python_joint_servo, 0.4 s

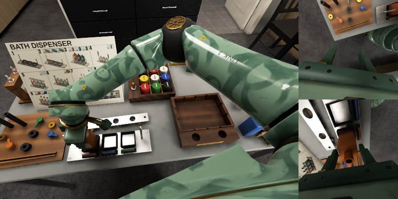R joints 93 -4 -109 91 -120 70 5, 390 124 108, 6 21 -98, -96 27 0, 59. L joints 126 77 -107 109 139 -120 28, 421 414 311, 0 1 -100, -71 -71 -1, 60. Torso joints 312. Base. Head -22 55. Camera 143 -27 586, 53 -21 -82, -38 -93 0
right.servo_j([1.629, -0.064, -1.900, 1.587, -2.099, 1.230, 0.083])
right.gripper.move(0.059)
left.servo_j([2.196, 1.337, -1.871, 1.903, 2.434, -2.098, 0.489])
left.gripper.move(0.060)
torso.move(0.312)
base.move(0.000, 0.000, 0.000)
head.move(-0.386, 0.966)

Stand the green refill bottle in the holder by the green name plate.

right.servo_j([1.737, -0.026, -1.842, 1.658, -2.025, 1.306, 0.034])
